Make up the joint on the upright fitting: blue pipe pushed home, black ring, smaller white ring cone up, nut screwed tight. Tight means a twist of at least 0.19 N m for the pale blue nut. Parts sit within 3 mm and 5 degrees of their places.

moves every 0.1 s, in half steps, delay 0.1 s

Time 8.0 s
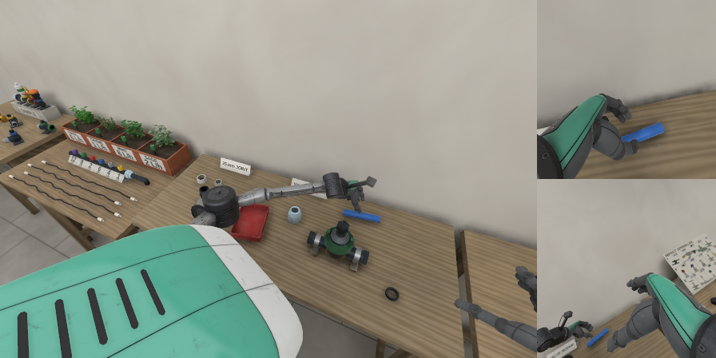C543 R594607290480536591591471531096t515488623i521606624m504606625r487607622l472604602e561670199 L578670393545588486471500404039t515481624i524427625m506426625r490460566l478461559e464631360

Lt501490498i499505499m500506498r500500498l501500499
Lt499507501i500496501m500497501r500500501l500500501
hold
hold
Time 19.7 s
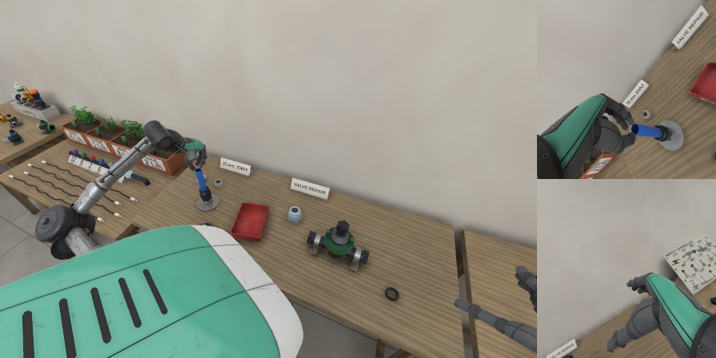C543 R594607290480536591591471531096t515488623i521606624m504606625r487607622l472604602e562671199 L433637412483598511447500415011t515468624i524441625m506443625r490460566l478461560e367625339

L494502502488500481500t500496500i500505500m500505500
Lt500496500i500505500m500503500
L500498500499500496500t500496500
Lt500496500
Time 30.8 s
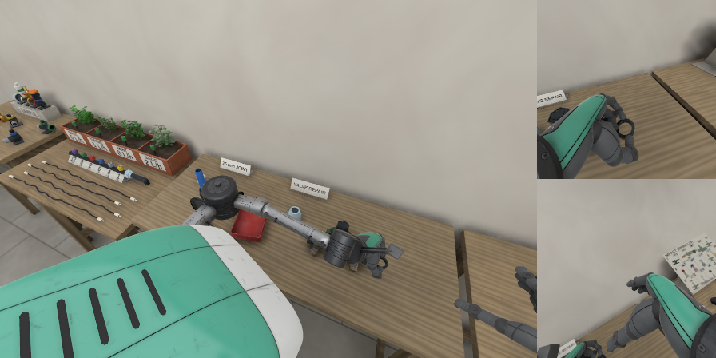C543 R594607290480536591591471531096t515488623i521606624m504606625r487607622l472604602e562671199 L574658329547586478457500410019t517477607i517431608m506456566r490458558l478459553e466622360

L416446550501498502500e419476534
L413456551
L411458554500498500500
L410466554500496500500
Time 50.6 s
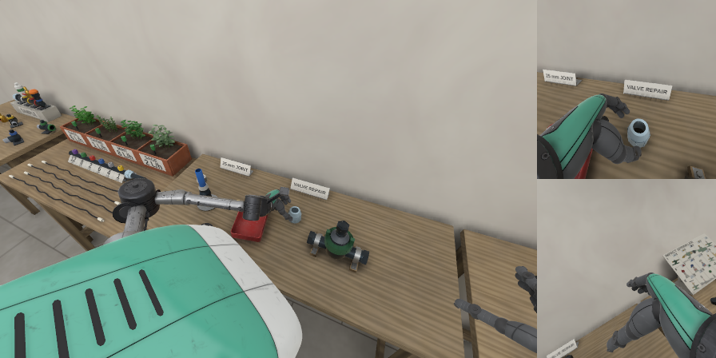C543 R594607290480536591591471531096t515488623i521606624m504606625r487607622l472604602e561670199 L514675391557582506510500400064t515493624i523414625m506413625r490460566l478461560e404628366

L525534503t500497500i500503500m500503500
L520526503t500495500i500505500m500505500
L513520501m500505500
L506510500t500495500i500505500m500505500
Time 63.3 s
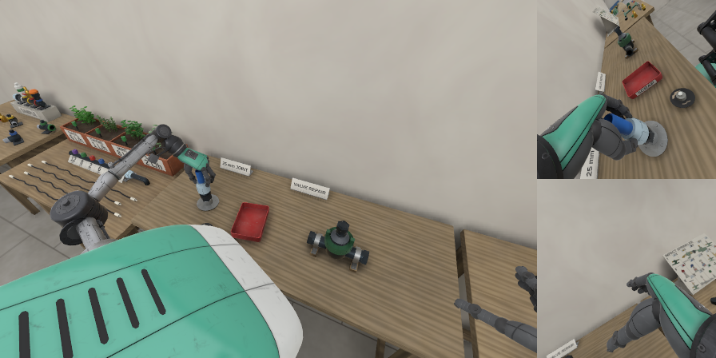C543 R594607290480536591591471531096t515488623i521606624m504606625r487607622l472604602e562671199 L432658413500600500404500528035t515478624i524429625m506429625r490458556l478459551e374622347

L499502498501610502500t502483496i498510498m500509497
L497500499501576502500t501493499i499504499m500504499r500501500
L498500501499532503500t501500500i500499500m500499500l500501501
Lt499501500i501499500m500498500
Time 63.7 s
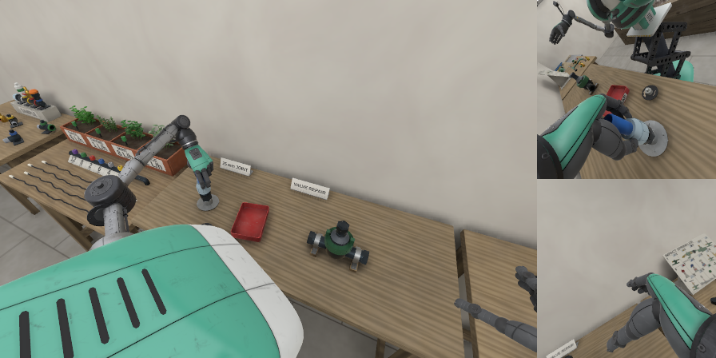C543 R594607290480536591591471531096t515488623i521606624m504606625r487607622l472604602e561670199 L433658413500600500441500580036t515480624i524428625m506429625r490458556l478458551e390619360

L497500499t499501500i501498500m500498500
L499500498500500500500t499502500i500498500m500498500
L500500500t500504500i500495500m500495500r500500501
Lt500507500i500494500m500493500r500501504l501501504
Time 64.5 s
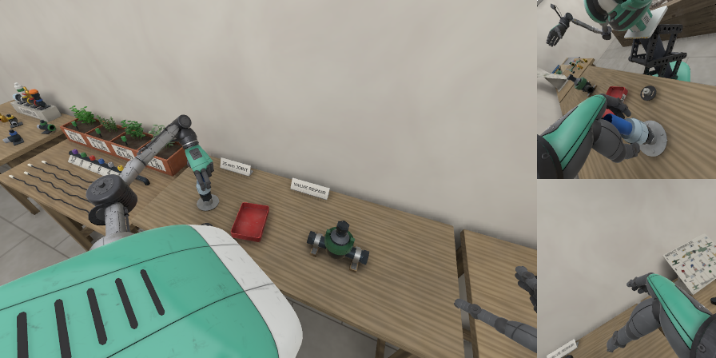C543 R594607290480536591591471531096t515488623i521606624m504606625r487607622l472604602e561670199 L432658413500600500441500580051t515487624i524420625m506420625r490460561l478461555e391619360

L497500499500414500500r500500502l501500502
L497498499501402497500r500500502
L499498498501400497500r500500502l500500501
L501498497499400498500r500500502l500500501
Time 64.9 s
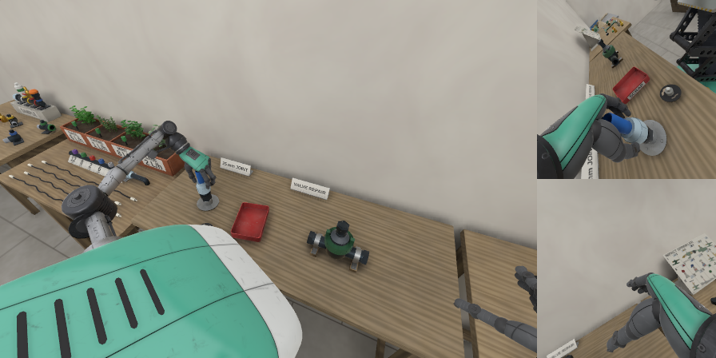C543 R594607290480536591591471531096t515488623i521606624m504606625r487607622l472604602e561670199 L432658413499600500405499531051t515486624i524420625m506420625r490460564l479461558e379621352

L501498497499400498500l500500501
L500498500502400499500e449510436
L500498500502400499500l500499501
L502498499501400497500
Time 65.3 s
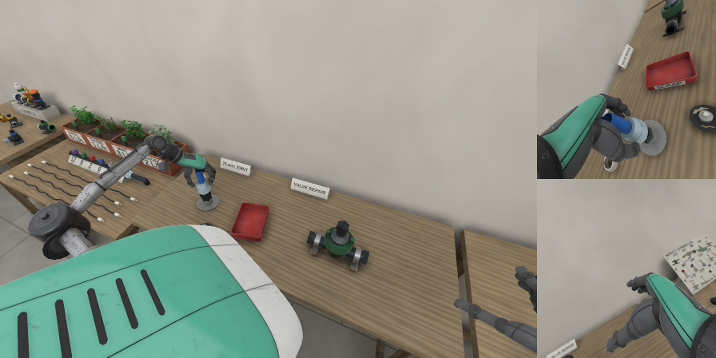C543 R594607290480536591591471531096t515488623i521606624m504606625r487607622l472604602e562671199 L432658413499600500409499459051t515486624i524420625m506420625r490460566l479462559e367622338

L501498497501400497500e481502469
L501498497499400498500
L500498500500400500500
L501500502500400500500
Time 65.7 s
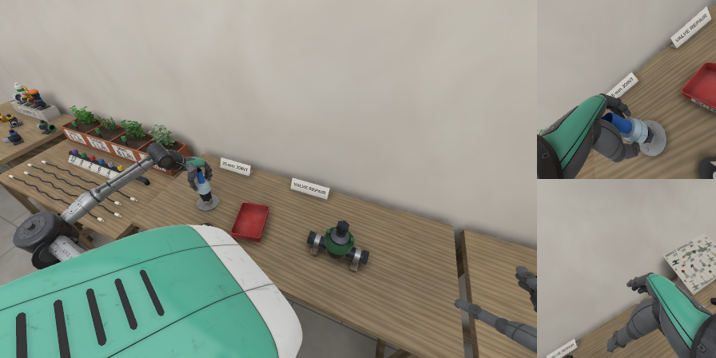C543 R594607290480536591591471531096t515488623i521606624m504606625r487607622l472604602e562670199 L432658413500600499460499408051t515486624i524420625m506420625r490460566l478461560e363623331

L501500502500398500500t500495500i499505500m500505500
L501500502500398500500
L500500500500398500500t500495500i500505500m501505500
L500500500498400501500t500496500i500505500m501505500
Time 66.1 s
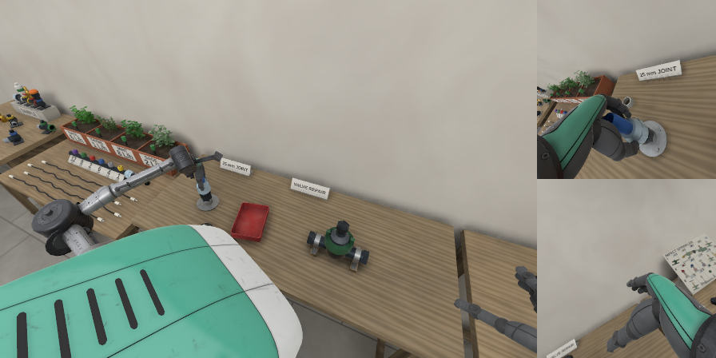C543 R594607290480536591591471531096t515488623i521606624m504606625r487607622l472604602e561670199 L432658413501600500533500406043t515482624i523424626m506424625r490460566l478461560e368621340

L502500499498416501500t500496500i500505500m500505500
L502500499499452503500t500496500i500505500m500505500
Lt500498500i500501500m500501500
Lt501491498i499504499m500505498r500500499l500500499
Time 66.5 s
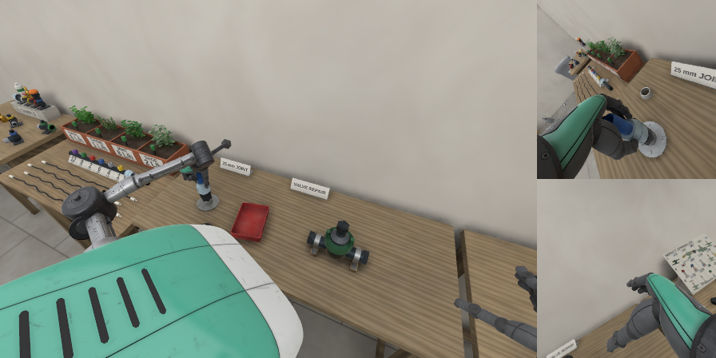C543 R594607290480536591591471531096t515488623i521606624m504606625r487607622l472604602e561670199 L433658413500600501573501432037t515480625i524428626m507427626r490460566l478461560e378622351

Lt501484496i499508498m499509497r500500497l501500497
Lt501481495i499510497m499511496
L499502498498516501500t501480495i499511497m499512496r500500497
L497502499497560499500r500500497l501500498
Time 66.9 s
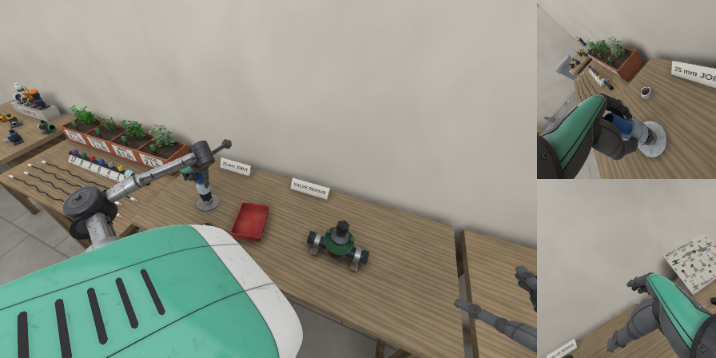C543 R594607290480536591591471531096t515488623i521606624m504606625r487607622l472604602e561670199 L433658413500600501573501432034t515478624i524429625m506428625r490460563l479461557e379622352

L497502499500596500500m500511497l501500498
L499502498500610500500r500500497l500500498e434500423
L499502498500612500500r500500497l500500498
L499502498500614500500e458508437
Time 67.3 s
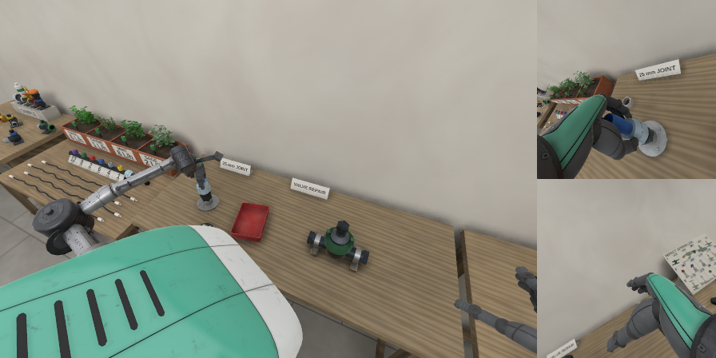C543 R594607290480536591591471531096t515488623i521606624m504606625r487607622l472604602e562671199 L432658413500600499513499401034t517478624i524429625m506428625r490460560l479461555e368621341

L499502498502612499500t499481495r500499497l500499498
L499502498501608497500
L499502498500604500500
L499502498500606500500r499499499l500499499
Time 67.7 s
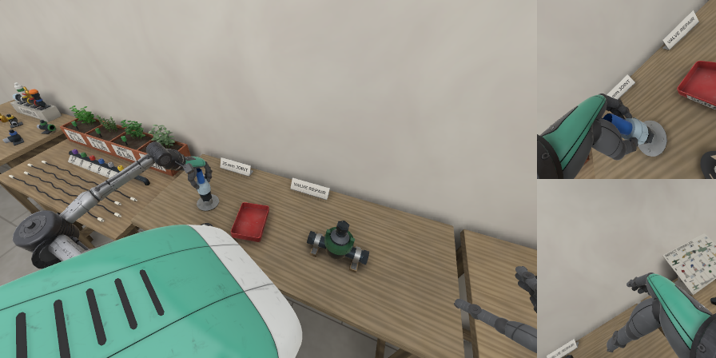C543 R594607290480536591591471531096t515488623i521606624m504606625r487607622l472604602e561670199 L432658413499600500437499422034t516478624i524429625m506428625r490459557l479460552e363622332

L499502498499608498500
L498502501499610498500
L500502500500612500500r500498499l500499499
L500502500500614500500
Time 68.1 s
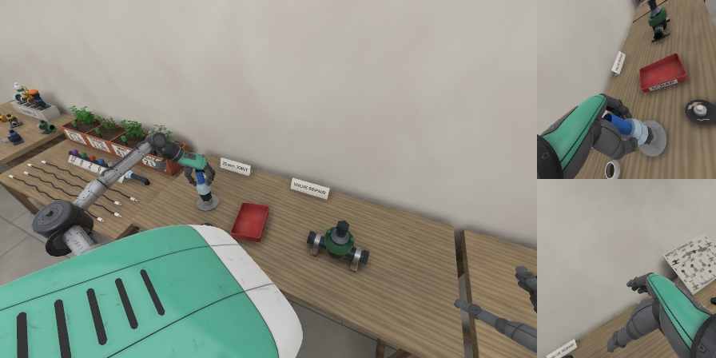C543 R594607290480536591591471531096t515488623i521606624m504606625r487607622l472604602e561671199 L432658413500600500401500490034t515478624i524429625m506428625r490458557l478459552e368622340

L500502500500614500500
L500502500500612500500e582488573
L500502500498606501500t500486497i499508499m500509498
L500502500499568503500t500495499i500502499m500503499
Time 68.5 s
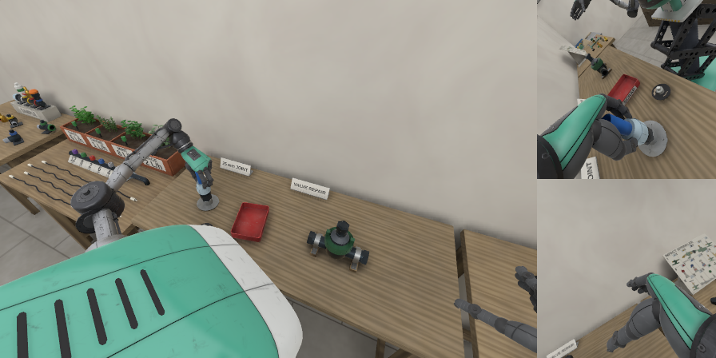C543 R594607290480536591591471531096t515488623i521606624m504606625r487607622l472604602e561670199 L432658413501600500425500566034t515478624i524430625m506428625r490457556l478458551e383621355

L500502500499526503500t500501500i500499500m500499500
L500502500500506500500i500498500m500498500
Lt500501500i500498500m500497500
L500500500t500501500i500497500m500497500
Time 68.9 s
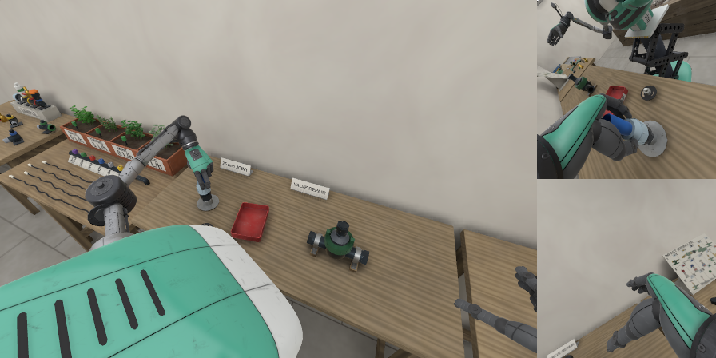C543 R594607290480536591591471531096t515488623i521606624m504606625r487607622l472604602e562671199 L432658413501600500441500581038t515480624i524428625m506427625r490457556l478458551e390620360

Lt500505500i500494500m500494500r500501501l500501501
Lt499506500i500494500r500501502
Lm500496500r500502506l501502505
Lt500502500r500501504l501501503
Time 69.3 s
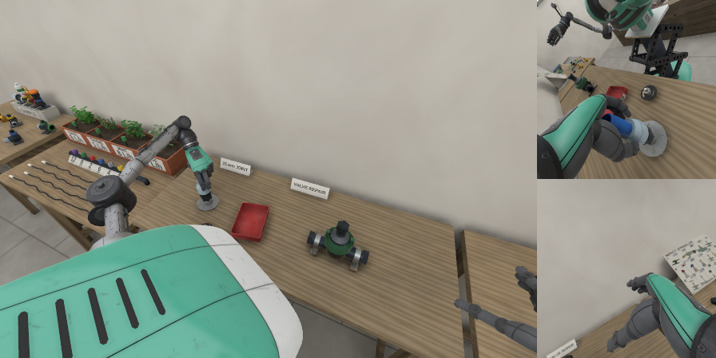C543 R594607290480536591591471531096t515488623i521606624m504606625r487607622l472604602e562671199 L433658413500600500441500581047t515484624i524423625m506422625r490458557l478459552e390620360

L500500500500472500500r500503504l501501506
L500500500500426500500r500501505
L497498499500396500500l500501504
L497498497500388500500l500500502
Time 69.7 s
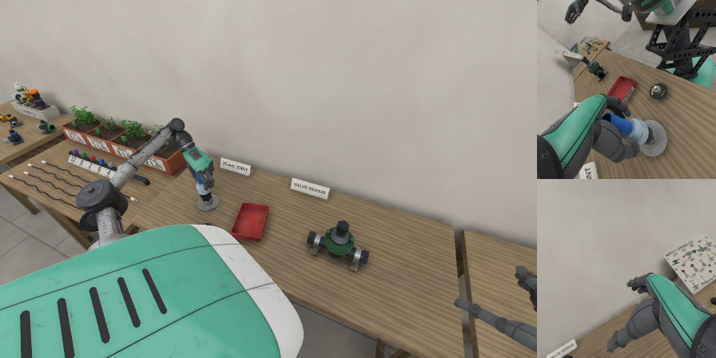C543 R594607290480536591591471531096t515488623i521606624m504606625r487607622l472604602e562671199 L433659413499600500417500555051t515486624i524421625m506420625r490460564l479460558e385620357

L499498498499388498500r500500502
L502498499501388497500r500500501
L502498499501388497500e444508427
L499498498501390497500
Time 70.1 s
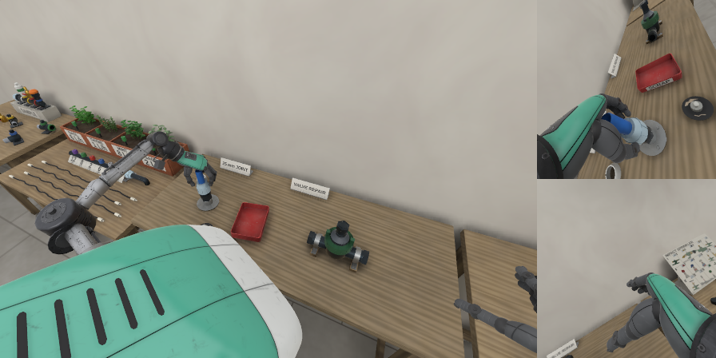C543 R594607290480536591591471531096t515488623i521606624m504606625r487607622l472604602e562671199 L432659413499600499403499476051t515486624i524421625m506420625r490460566l478460559e369622341

L500498500501392497500
L502500499502396499500e486500475
L502500499500398500500
L502498499500396500500
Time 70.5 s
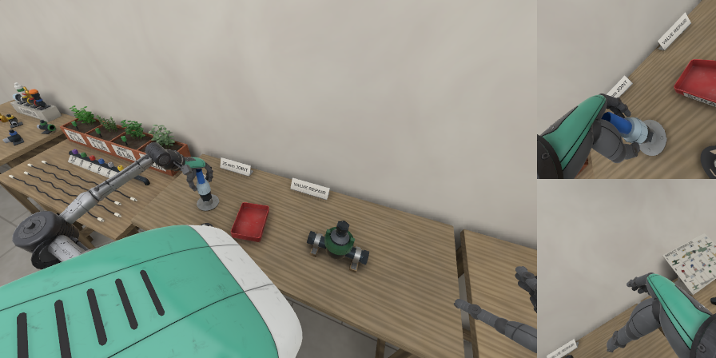C543 R594607290480536591591471531096t515488623i521606624m504606625r487607622l472604602e562671199 L432659413500600500448499414051t515486624i524421625m506420625r490460566l478460559e363622331

L500500500500392500500t500496500i500503500m500504500
L501498502502390499500t500495500i500505500m500505500
L501498502500388500500t500495500m500505500
L500500500498386501500t500496500i500504500m500505500
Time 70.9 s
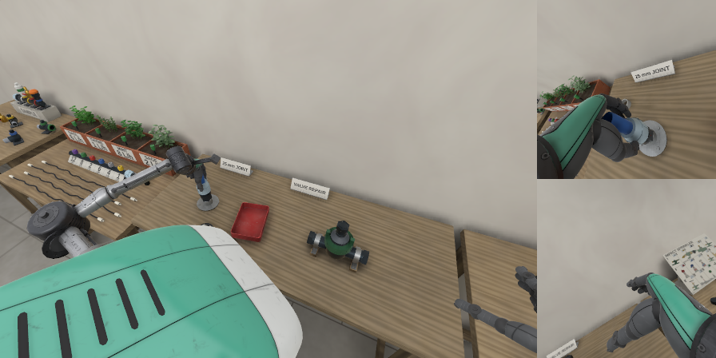C543 R594607290480536591591471531096t515488623i521606624m504606625r487607622l472604602e562671199 L432658413501600500525500403044t515483624i524424625m506424625r490460566l478460559e367621338

L500500500498400501500t500496500i500504500m500505500
L502500499499442503500m500505500
Lt500501500i500504501m500500499
Lt501496499i499501500m500503499
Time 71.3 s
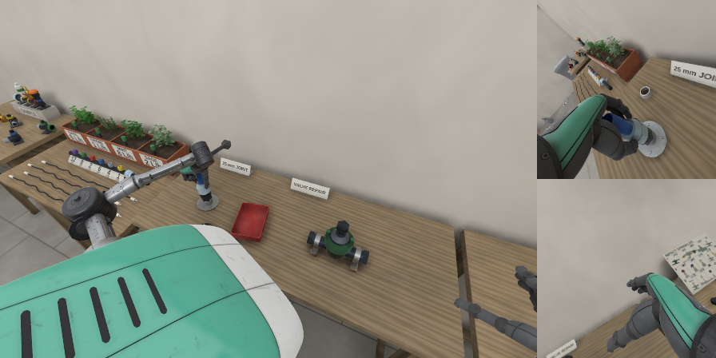C543 R594607290480536591591471531096t515488623i521606624m504606625r487607622l472604602e562671199 L432658413500600501573500431038t515480624i524428625m506427626r490460566l478460559e378622351

Lt501488498i499504499m500506498r500500497l501500498
Lt501482497i498507498m500509498
L499500498500514500500t501486498m500507498r500500497l501500497
L499502498500554500500m500508498r500500497
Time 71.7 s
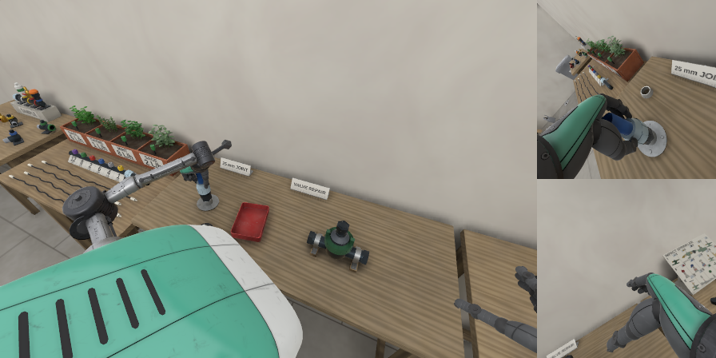C543 R594607290480536591591471531096t515488623i521606624m504606625r487607622l472604602e562671199 L432658413500600500573500432035t515478624i524428625m506428625r490460564l479460558e379622352

L500502500500592500500t500489498i499506499m500507498r500500497l500500498
L499502498498610501500t500488497i500507499m500508498r500500497l500500498e434498425
L499502498500612500500t500485496i499508498m500509497r500500497l500500498
L499504498500610500500t500483496i499509498m500510497l500499498e458506437
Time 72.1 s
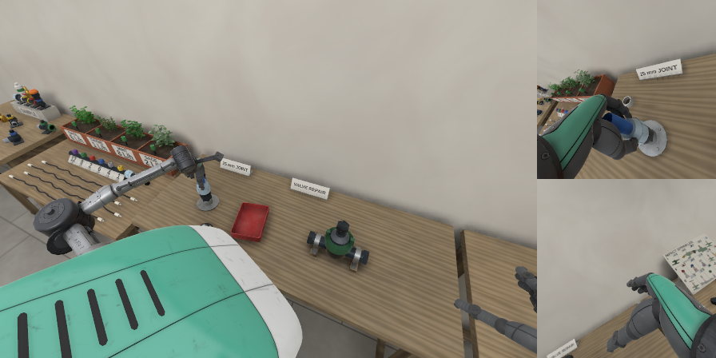C543 R594607290480536591591471531096t515488623i521606624m504606625r487607622l472604602e562671199 L432658413499600499515499401035t516478624i524428625m506428625r490460560l479460555e369621341

L499502498500608500500r500499497l500499498
L499502498499606498500t499484496l500499498
L499504498499604498500l500499498
L499504498500604500500
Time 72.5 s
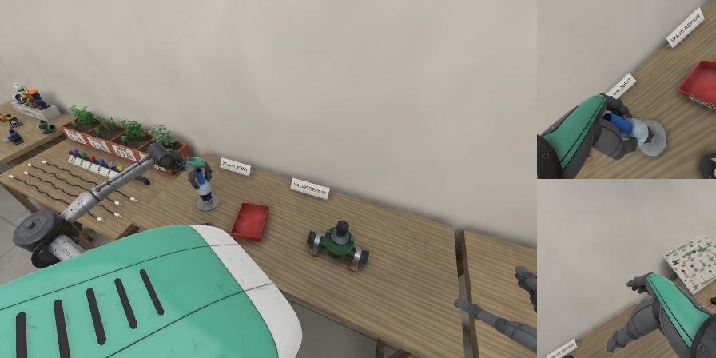C543 R594607290480536591591471531096t515488623i521606624m504606625r487607622l472604602e561670199 L432658413499600499440499420034t515477624i524428625m506428625r490460557l478459552e363622332

L499502498500608500500r499499499l500499499
L500502500500610500500
L500504500500612500500
L500502500500612500500r500498499
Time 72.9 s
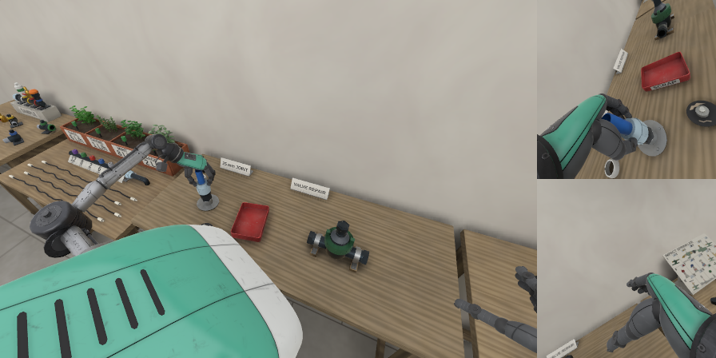C543 R594607290480536591591471531096t515488623i521606624m504606625r487607622l472604602e561671199 L432659413499600501401500486034t514478624i524428625m506428625r490459556l478458551e367622339

L500502500498612501500
L500502500498612501500e583490575
L500502500499610503500t501486497i499507499m500509497
L500502500501576502500t500494499i500503500m500504499
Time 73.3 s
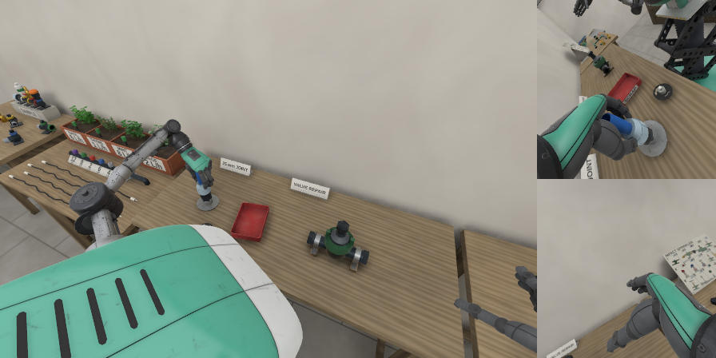C543 R594607290480536591591471531096t515488623i521606624m504606625r487607622l472604602e561670199 L432659413501600500423501564034t514478624i524428625m506428625r490457556l478458551e382621355

L499502498499534503500t499500500i500499500m500499500r500501500
L499502498t499501500i500498500m500498500
Lt500501500i500498500m500497500
Lt500501500i500497500m500497500
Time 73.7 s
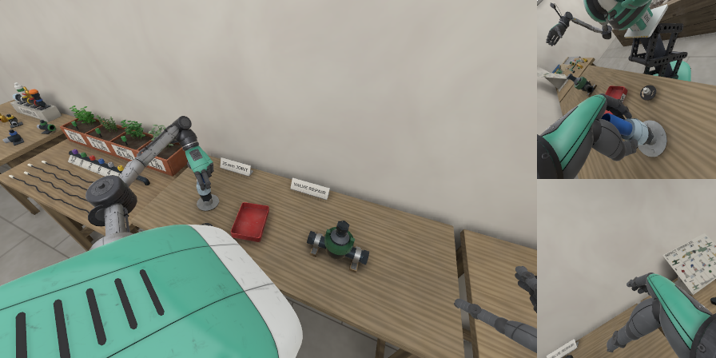C543 R594607290480536591591471531096t515488623i521606624m504606625r487607622l472604602e561670199 L432659413500600500441500581038t514480624i524427625m506427625r490458556l478458551e390620360

Lt500504500i500495500m500495500
Lt501506500i500495500m500494500r500501504l500500503
Li500496500l501502505
Lr500501507l501502506
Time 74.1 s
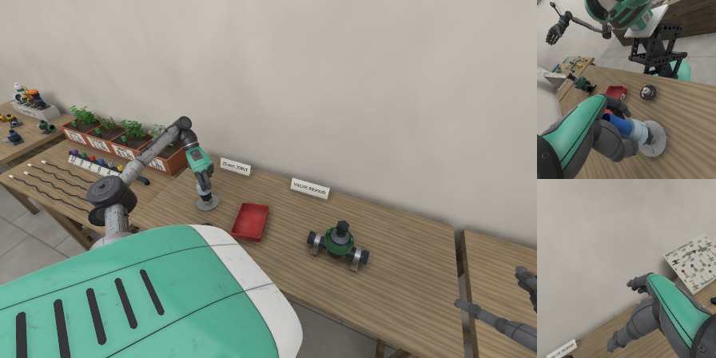C543 R594607290480536591591471531096t515488623i521606624m504606625r487607622l472604602e561670199 L432659413500600500441500581048t515485624i524422625m506421625r490459558l478458553e390620360

L500498500500474500500t500501500r500501505l500501503
L500500500502432499500r500500504l500500502
L497500499502400499500r500500502l500500502
L497498499499388498500r500500502
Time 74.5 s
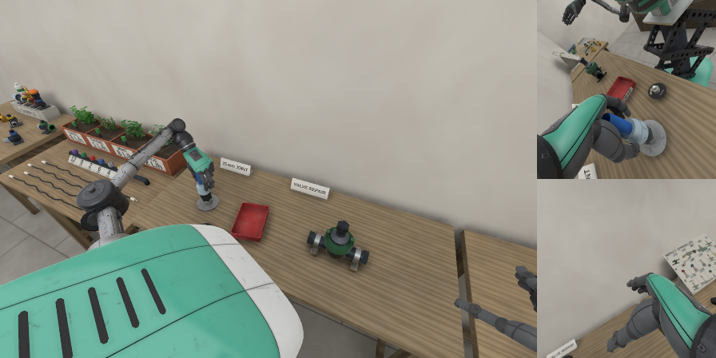C543 R594607290480536591591471531096t515488623i521606624m504606625r487607622l472604602e561670199 L433659413499600500424499565051t515487624i524421625m506420625r490460564l478460557e385621357

L499496498499388498500r500500502
L500498500501388497500l500501501e431508422
L500498500501388497500
L502498499501390497500e456508438
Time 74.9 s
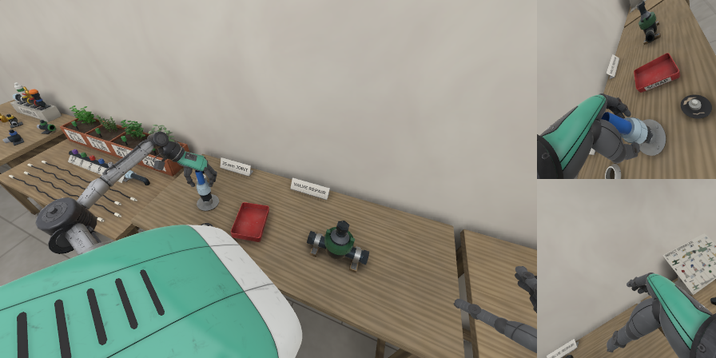C543 R594607290480536591591471531096t515488623i521606624m504606625r487607622l472604602e562671199 L432660413499600499402499478051t515487624i524421625m506420625r490460566l478460559e369622342

L502496499501394497500l501500500
L501498497501398497500
L499502498500398500500
L501498502500396500500
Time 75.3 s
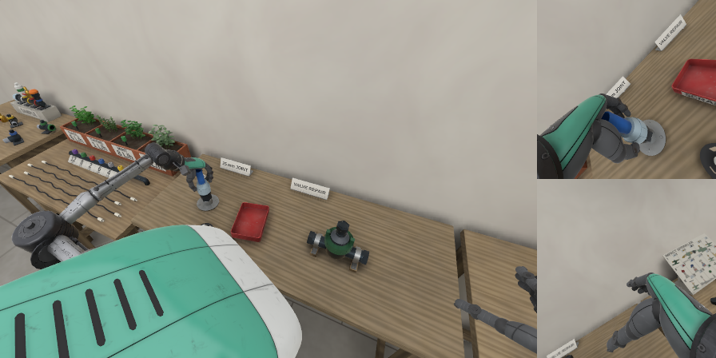C543 R594607290480536591591471531096t515488623i521606624m504606625r487607622l472604602e561670199 L432659413500600499446499416051t515487624i524421625m506420625r490460566l479461559e363622331

L503498501502394499500t500497500i500503500m501503500
L503500501500390500500t500495500i500505500m501505500
L501500502500388500500
L501500502500388500500t500496500i500505500m500505500
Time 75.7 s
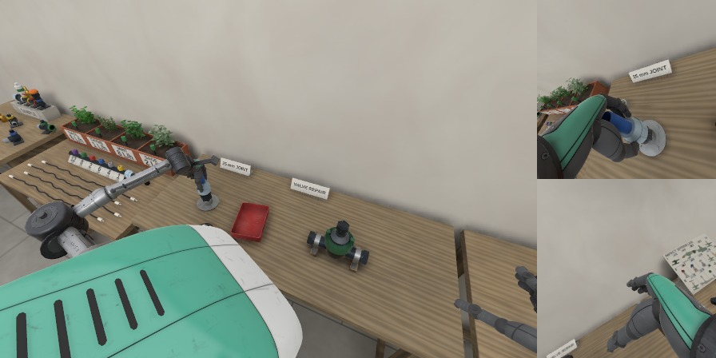C543 R594607290480536591591471531096t515488623i521606624m504606625r487607622l472604602e561670199 L432659413501600500522500402045t515484624i524424625m507423625r490460566l479461559e366621337

L500500500498398501500t500496500i500505500m500505500
L499500498499438503500
L499500498499478503500t500501500i500499500m500505500
Lt501496500i499502500m500502500
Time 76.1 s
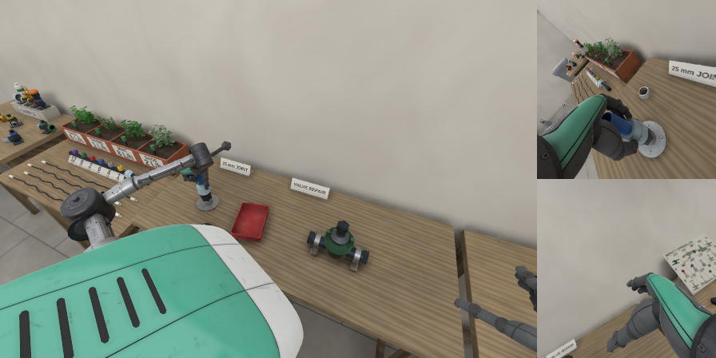C543 R594607290480536591591471531096t515488623i521606624m504606625r487607622l472604602e561670199 L432659413500600501572501430038t515481624i524428625m507427625r490460566l479461559e377622351

Lt501488498i499505499m499504498r500500498l500500498
Lt502482496i499509498m499506497r500500497
L502500499498510501500t501487497i499507498m499505498l501500497
L500500500498550501500t501486498i499508499m500507499r500500497
